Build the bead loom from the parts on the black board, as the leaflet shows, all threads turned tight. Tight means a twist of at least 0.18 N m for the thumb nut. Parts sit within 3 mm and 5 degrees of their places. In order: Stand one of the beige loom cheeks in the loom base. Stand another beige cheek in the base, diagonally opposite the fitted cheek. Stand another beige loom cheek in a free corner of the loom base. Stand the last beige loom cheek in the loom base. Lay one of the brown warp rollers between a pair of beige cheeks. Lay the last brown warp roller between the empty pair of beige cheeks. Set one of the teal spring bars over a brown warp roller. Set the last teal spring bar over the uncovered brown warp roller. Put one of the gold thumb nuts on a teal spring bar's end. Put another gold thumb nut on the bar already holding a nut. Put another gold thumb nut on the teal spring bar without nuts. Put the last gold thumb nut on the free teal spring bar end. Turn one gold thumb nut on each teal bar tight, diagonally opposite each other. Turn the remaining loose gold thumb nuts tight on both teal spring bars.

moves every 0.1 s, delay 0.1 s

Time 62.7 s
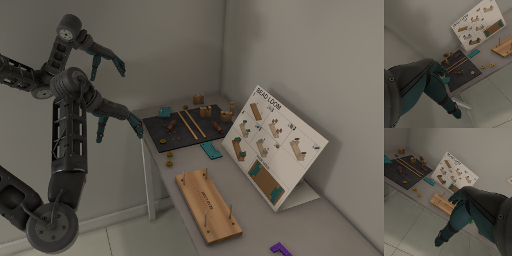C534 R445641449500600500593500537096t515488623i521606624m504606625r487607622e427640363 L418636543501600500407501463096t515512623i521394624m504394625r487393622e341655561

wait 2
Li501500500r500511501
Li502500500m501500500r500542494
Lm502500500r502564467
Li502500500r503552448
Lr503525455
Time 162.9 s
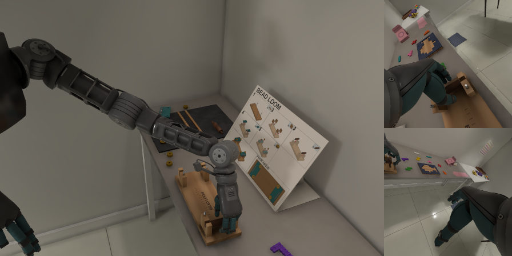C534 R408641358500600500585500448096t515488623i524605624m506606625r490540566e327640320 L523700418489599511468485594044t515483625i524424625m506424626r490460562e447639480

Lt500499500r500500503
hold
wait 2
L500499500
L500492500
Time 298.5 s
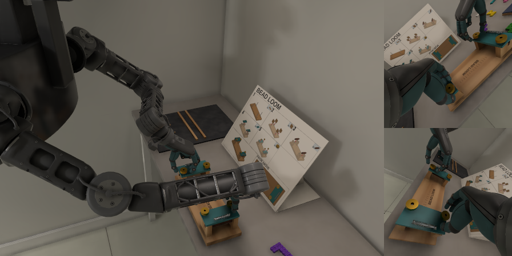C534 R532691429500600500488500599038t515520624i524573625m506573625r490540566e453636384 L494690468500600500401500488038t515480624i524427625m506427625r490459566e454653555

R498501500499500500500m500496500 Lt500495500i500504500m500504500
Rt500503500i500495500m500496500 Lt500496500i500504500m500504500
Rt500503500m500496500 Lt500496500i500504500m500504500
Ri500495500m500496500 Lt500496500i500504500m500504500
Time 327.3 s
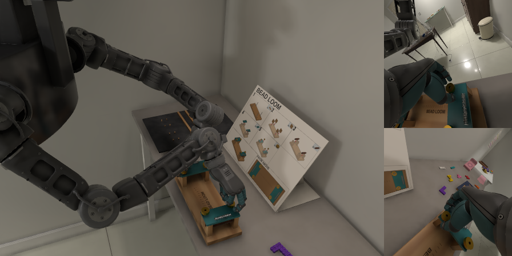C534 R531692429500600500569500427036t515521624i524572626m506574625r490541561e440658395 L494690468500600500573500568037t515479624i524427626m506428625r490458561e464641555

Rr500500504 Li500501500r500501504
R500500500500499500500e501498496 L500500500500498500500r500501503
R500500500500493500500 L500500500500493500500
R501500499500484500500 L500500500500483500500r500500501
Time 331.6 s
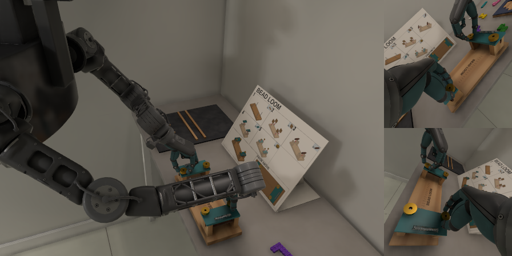C534 R532692430500600500503500600022t515525625i524563625m506561626r490540566e450639380 L494690468500600500400500502019t515472625i524438626m506437625r490460564e440665553

R499501500501548499500t502516496i499492498m499492497 L499501499500548501500t501488497i499509498m500505499r500500497
R498501500501548500500m499492497r500500497e474520481 L499501500499548501500t501486496i499510497m500506498
R498500501501547500500t503515496m499491497r500500497e477523495 L499501500499547501500t501485496r500499497
R498500501501547500500 L499501500499547501500i498509497
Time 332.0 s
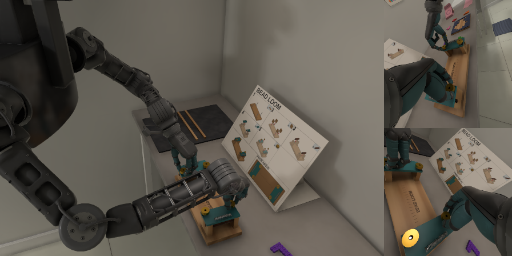C534 R532692429500600500569501572018t513528624i524562626m506561626r490540562e437650368 L494690468500600500428500569018t515472624i525439626m506438625r490460560e444652570

R498500501500549500500t504515496i499492497r500500497 L499501500500548501500t502485496r500499497
R498501501500550500500 L499501500500549501500
R498500501500550500500r500501497 L499501500499550501500
R498500502500550500500 L499501500499550501500r500499498
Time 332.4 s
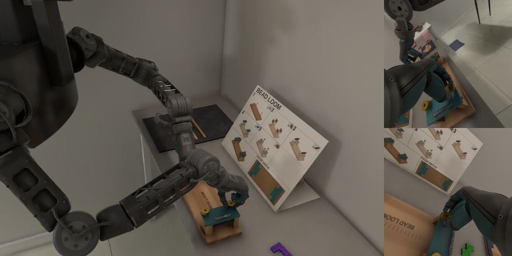C534 R531692429500600500598500520018t513528624i524561625m505561626r490540560e434655372 L494690468500600501480499598018t515472624i524439626m506438625r490458558e450645572

R499500502500550500500e511506537 L499500500500551501500
R499500502500550500500m500491496r500501498 L499500500500550501500
R499500502499542500500 L499500500500543501500
R499499503499532500500 L499500500500532500500
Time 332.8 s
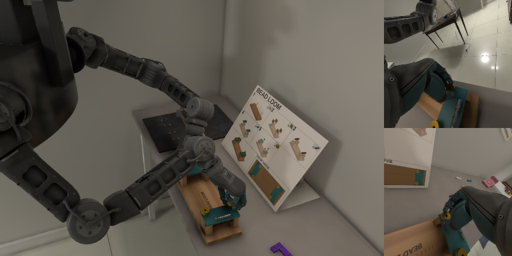C534 R531692429501600501583500444017t514529624i525562625m505561626r490542557e438659390 L493690468500600500555500583018t515472624i524438626m506438625r490457556e461643559

R499499502499519501500t504514496r500501499e509494517 L499500500500519500500t500487496i498508497m500504498r500499500
Lt500488497m500503499
Lt500489497i499507498
R499499502500500500500 Lm500503499
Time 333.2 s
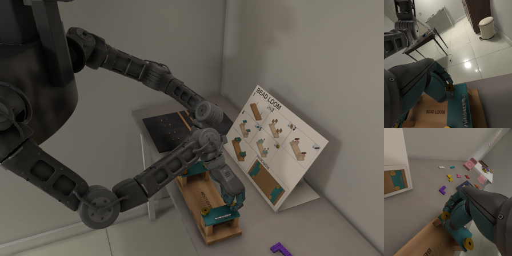C534 R531692429500600500568500427018t514528624i525562625m505560626r490543555e440657394 L493690468500600499573501568019t515472624i524438626m506438625r490457556e463642555

hold
Rt503512497i498492498m500493497 Lt500490498i499506498m500502499
Rt501505499i499497499m500497499 Lt500496499i499502499m500501499
R500500502t500499500i500501500m500501500 Lt500501500i500499500m500499500
Rt500497500i500503500m500503500 L500500500t500503500i500497500m500497500
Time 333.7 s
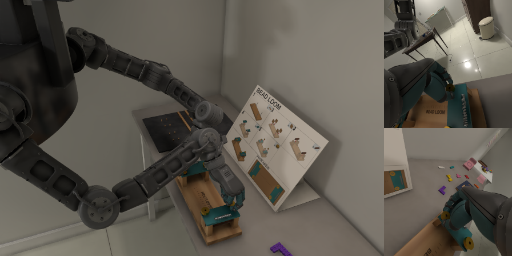C534 R531692429501600500568499426018t515529624i525562626m505561626r490543555e440657394 L493690468500600500573500569019t515472625i525438626m506438625r490456556e463642555

Rt500495500i500504500m500504500 Lt500504500i500495500m500495500
Rt501492500i500509500m500511499r500499504 Lt500508499i500489499m500491500r500502504
Rt501495500i499507500m501511499r500497506 Lt500505500i499492500r500503506
Rm501508499r500497507 Lt500502500r500503506
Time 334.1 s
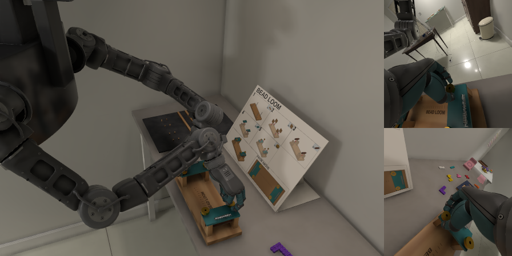C534 R531692429501600500568500427028t514523624i525567626m505567626r490542556e440657395 L493690468500600500573500568030t515477624i524433626m506432625r490457556e463642555

Rm501501500r500499506 Lt500499500r500501506
Rt500501500r500500505
Lt500499500r500500503
R500500500500495500500 L500500500500495500500
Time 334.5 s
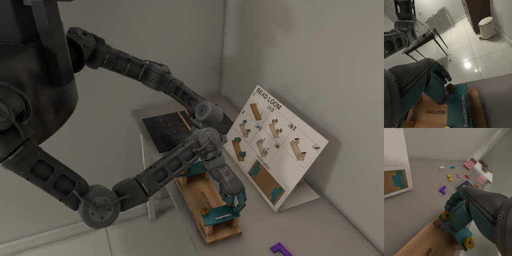C534 R531692429500600500568500427037t515521624i524572626m507573625r490540564e440657395 L493690468500600500573500568037t515479624i524428626m506428625r490460564e463642555

R500500500500488500500 L500500500500489500500r500500501
R500500500500474501500 L500501500501474500500
R500500501500460501500 L499501500501460500500
R500500500500451500500 L499501501500451499500
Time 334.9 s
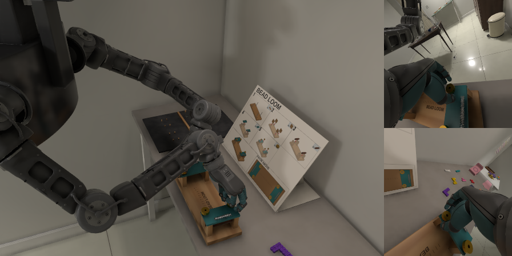C534 R531692429500600500585500447036t515522624i524572626m507572625r490540566e437658386 L493690468500600501553500585036t515479624i524428626m506428625r490460566e459643562

R499501500500449500500e489493458 L499500501500450499500
R500500500500450500500 L500499500500450500500
R501499500501451500500 L501499499499451500500
R502499500501451500500 L500500500499452499500
